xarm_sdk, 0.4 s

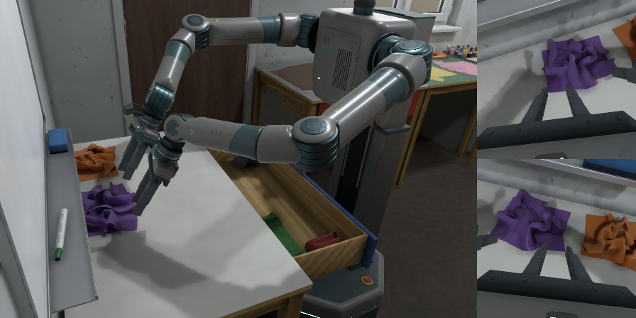R 819 -96 843, 49 3 -87, 7 -100 0, 47. L 821 90 842, 48 -10 -87, -20 -98 0, 47. Base. Camera 957 942 1469, -40 -77 -49, -90 44 5
right.set_servo_cartesian([818.6, -96.0, 842.5, -180.0, -29.6, 3.8])
right.set_gripper_position(314)
left.set_servo_cartesian([821.1, 90.5, 842.0, 179.9, -29.4, -11.2])
left.set_gripper_position(310)
base.move(0.0, 0.0, 0.0)

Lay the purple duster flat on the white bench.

right.set_servo_cartesian([839.9, -94.7, 803.7, -180.1, -30.1, 4.4])
left.set_servo_cartesian([842.9, 86.7, 803.2, 180.0, -29.9, -13.1])
base.move(-0.1, 0.1, 0.0)
